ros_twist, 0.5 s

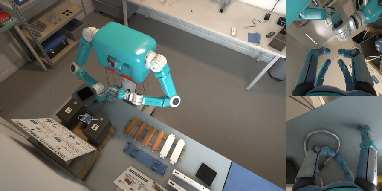R 287 -71 8, 0 0 -100, 90 43 0, 0, tips 0 -7 111, 82 0 119, 0 6 111, -81 0 119. L 289 52 284, 15 -99 -7, -19 4 -98, 29, tips 0 21 123, 22 0 123, 0 -21 123, -22 0 123. Base. Camera 773 596 1337, -46 -26 -85, -51 86 2

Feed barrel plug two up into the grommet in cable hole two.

right_twist: {linear: {x: 0.000, y: 0.000, z: 0.000}, angular: {x: 0.00, y: 0.00, z: 0.00}}
right_gripper: {position: 0.021}
right_thumb: {thumb_x: 0.000, thumb_y: -0.008, thumb_z: 0.000}
right_index: {index_x: 0.011, index_y: 0.000, index_z: -0.009}
right_middle: {middle_x: 0.000, middle_y: 0.010, middle_z: -0.001}
right_ring: {ring_x: -0.018, ring_y: 0.000, ring_z: -0.015}
left_twist: {linear: {x: 0.000, y: 0.000, z: 0.000}, angular: {x: 0.00, y: 0.00, z: 0.00}}
left_gripper: {position: 0.030}
left_thumb: {thumb_x: 0.000, thumb_y: 0.000, thumb_z: 0.000}
left_index: {index_x: 0.000, index_y: 0.000, index_z: 0.000}
left_middle: {middle_x: 0.000, middle_y: 0.000, middle_z: 0.000}
left_ring: {ring_x: 0.000, ring_y: 0.000, ring_z: 0.000}
cmd_vel: {linear: {x: 0.000, y: 0.000}, angular: {z: 0.000}}
